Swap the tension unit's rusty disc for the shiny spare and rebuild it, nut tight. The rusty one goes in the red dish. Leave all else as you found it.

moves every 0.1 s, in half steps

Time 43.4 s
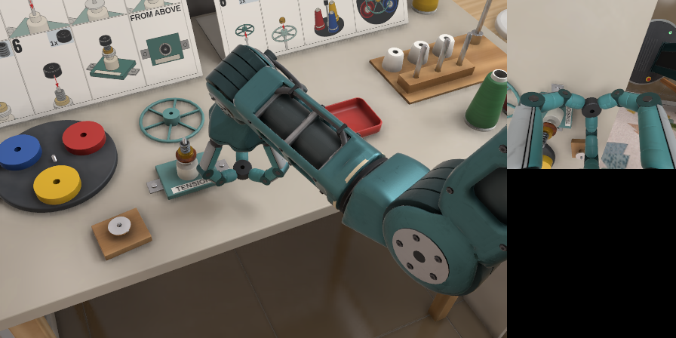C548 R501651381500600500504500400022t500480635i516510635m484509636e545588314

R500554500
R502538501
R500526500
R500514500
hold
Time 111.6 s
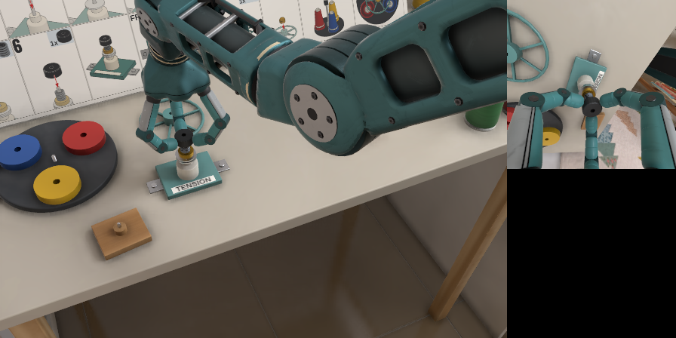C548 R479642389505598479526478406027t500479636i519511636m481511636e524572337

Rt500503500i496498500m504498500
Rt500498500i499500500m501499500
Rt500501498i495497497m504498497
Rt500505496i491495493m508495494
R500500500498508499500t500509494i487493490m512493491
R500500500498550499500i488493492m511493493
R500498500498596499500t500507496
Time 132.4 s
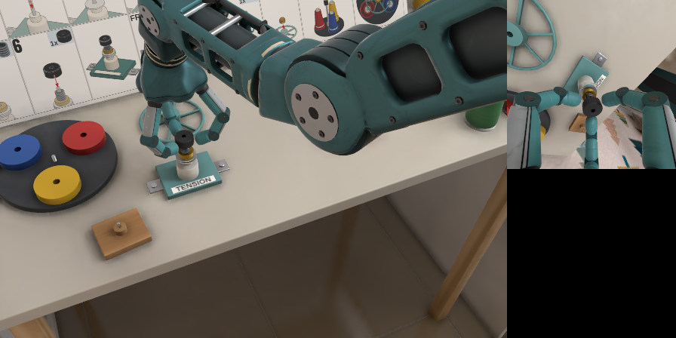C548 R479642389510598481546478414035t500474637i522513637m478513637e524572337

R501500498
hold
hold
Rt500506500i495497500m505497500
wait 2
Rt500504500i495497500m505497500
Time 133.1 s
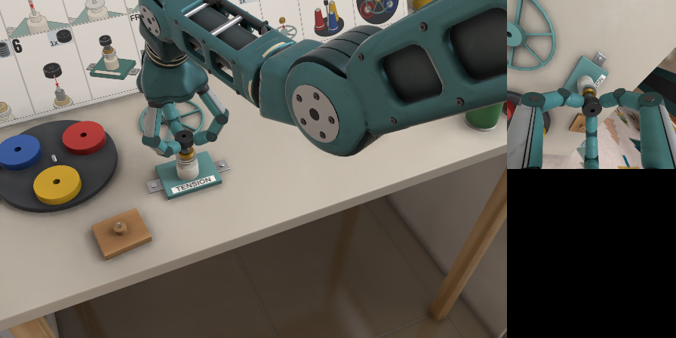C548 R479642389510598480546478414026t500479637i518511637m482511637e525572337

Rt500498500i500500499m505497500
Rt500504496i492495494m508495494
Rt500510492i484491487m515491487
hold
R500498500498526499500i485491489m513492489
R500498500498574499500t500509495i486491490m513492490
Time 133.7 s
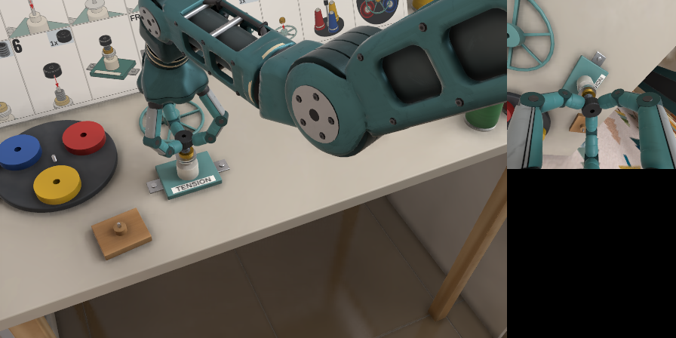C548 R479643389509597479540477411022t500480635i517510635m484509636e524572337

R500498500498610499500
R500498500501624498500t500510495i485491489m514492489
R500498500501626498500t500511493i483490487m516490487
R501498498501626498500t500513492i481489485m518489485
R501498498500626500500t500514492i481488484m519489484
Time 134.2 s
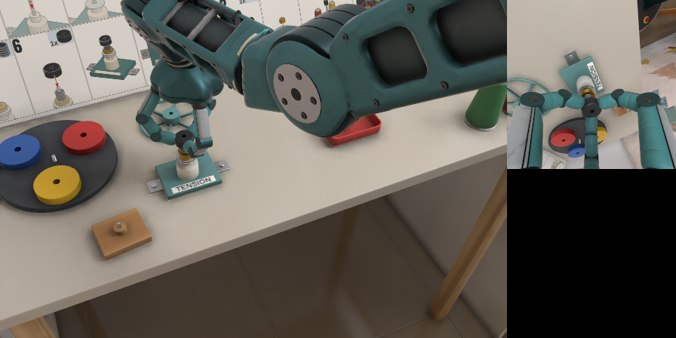C548 R478643389489597480452477415021t500480635i516509635m484509636e520568339

R501498498500626500500
R501498498500626500500t500513492i481488485
R500498497498624499500
R500498497498624499500
R500498497500626500500
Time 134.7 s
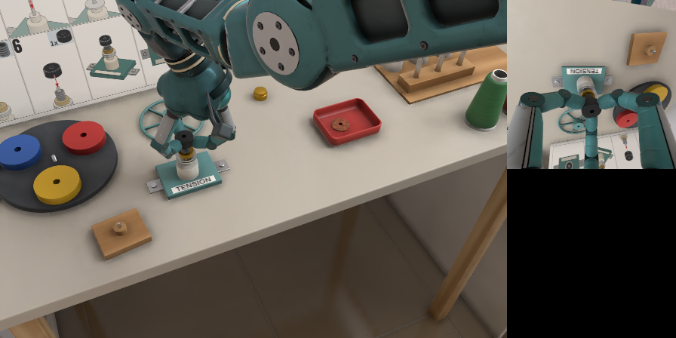C548 R478643390478598504404478517021t500480635i516509635m484509636e516560345

R500498497500626500500
R500498497500626500500
R498498499500624500500
R498498499500626500500
R498498499502626501500
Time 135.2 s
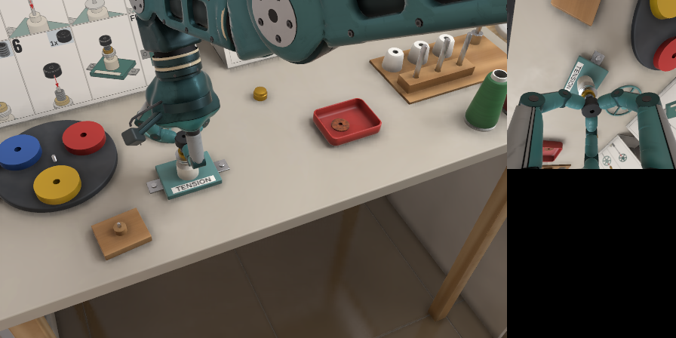C548 R479643391495598521473478594021t500481635i516509635m484509636e516557348

R498498499502626501500
R498498499502626501500
R498498499502626501500i481488484m519488483
R498498499503626503500
R498498499504626501500
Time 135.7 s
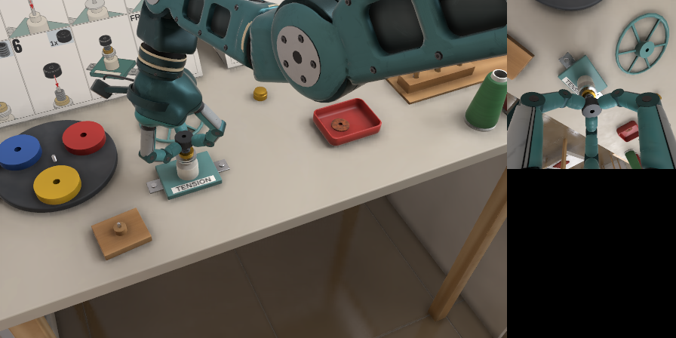C548 R479643390518597514571477566021t500481635i517510636m484509636e522565344

R498498499503628500500
R498498499503628500500
R500498500504628501500t500512493i480487484m519488483
R500498500504630501500i480487484m519488483
R497498500504602501500i480487484m519488483
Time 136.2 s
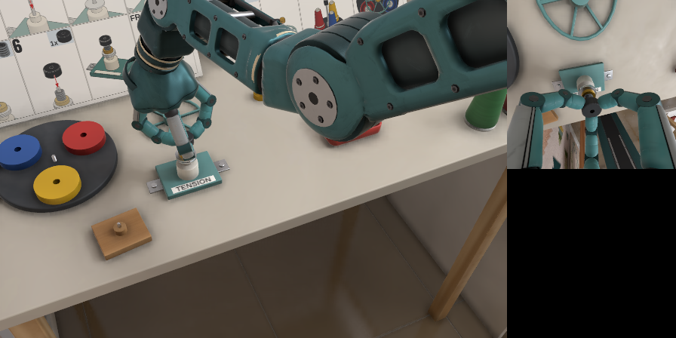C548 R479643389522597490591476466022t500480635i517510636m484509636e525571339

R497498500504556501500i480487484m519488483
Rt500513493i479486483
Ri479486482m517489484
Ri479486482m517489484
Ri479486482m517489484
Rt500510495i483489487m514491489
Rt500503498i494496496m505497496
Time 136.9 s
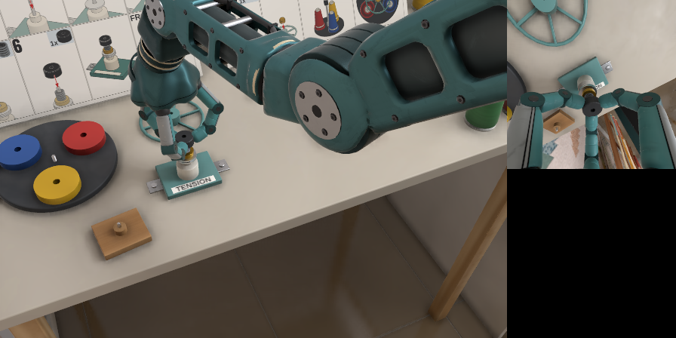C548 R479643389518597487581477445021t500480635i518510637m485508635e525572338

R500498503500498500500t500499500i500500501m500500501
Rt500499500i501500500m499500500
R500500500500496497500t500498500i501501500m499500499
R500500500500496497500t500498499i502501499m499500498
R500498500500496500500t500494501i505503500m495503499
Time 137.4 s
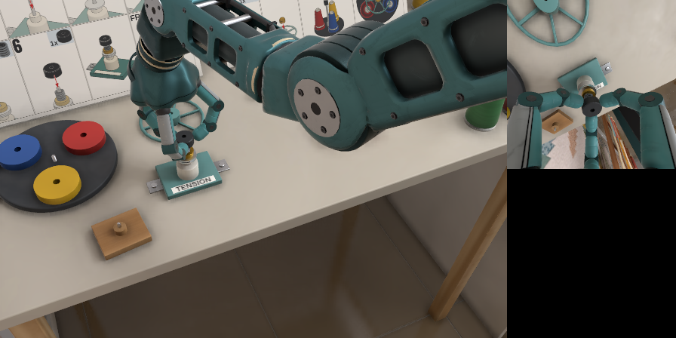C548 R479642389520597488582477448026t500478635i519511637m483510636e525571338

R500482500t500489502i510506499m488507499
R500462500t500487508i513508507m483510508
R503438497502502501500i510506508m487507509
R508424491503502505500m493504507
R519426477511500512500t500497503
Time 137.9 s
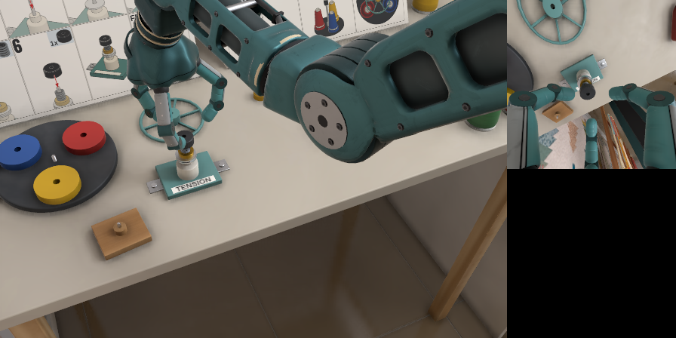C548 R479631389517598489583480448059t500463643i533519644m466520644e527574335

R532434464516498518500
R543442452521496525500t500498502
R550446443527494530500t500499500
R554450438530492533500
R554454438531492531500
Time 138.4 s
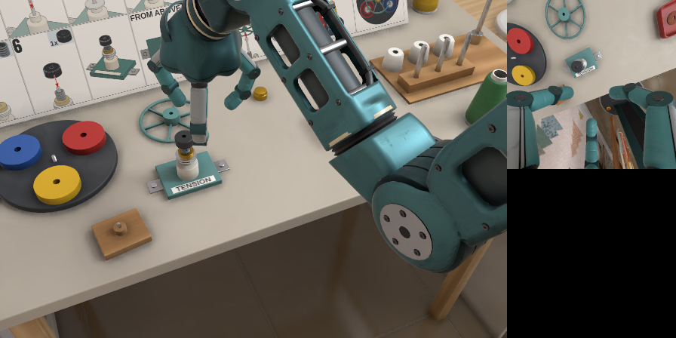C548 R489616377493599511586511450061t500461645i533519645m466520644e546588315

R546460448527494527500
R533470460520498520500
R519482477511498512500
R508494491505500504500
hold
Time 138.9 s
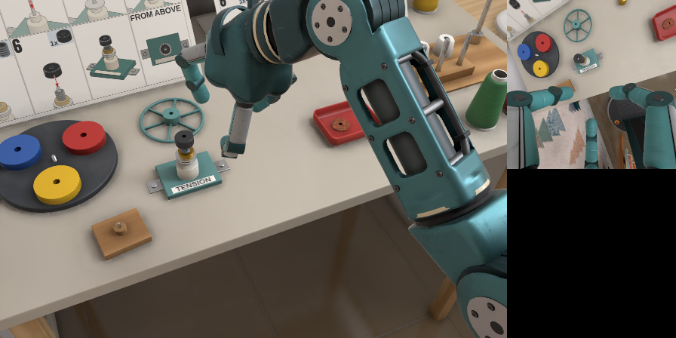C548 R497609369478594525584532456061t500461644i533519645m466520644e558592300

hold
hold
hold
hold
hold
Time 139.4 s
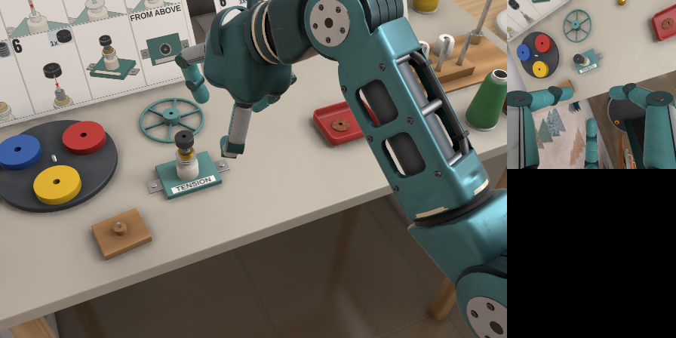C548 R497609369478594525584532456061t500461644i533519645m466520644e558592300

hold
hold
hold
hold
hold
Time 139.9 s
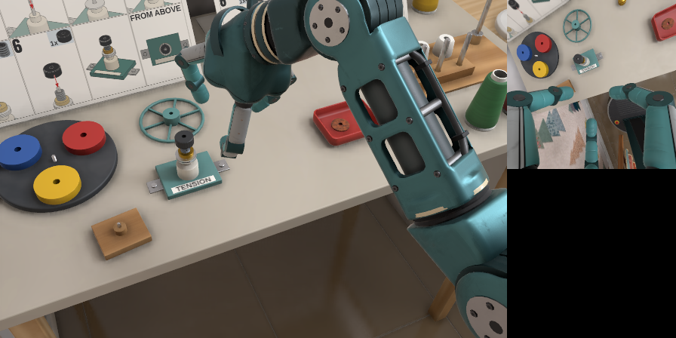C548 R497609369478594525584531456061t500461644i533519645m466520644e558592300

hold
hold
hold
hold
hold
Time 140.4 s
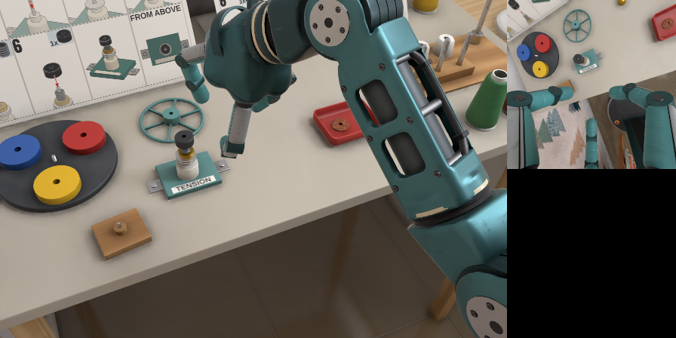C548 R497609369478594525584531456061t500461644i533519645m466520644e558592300

done
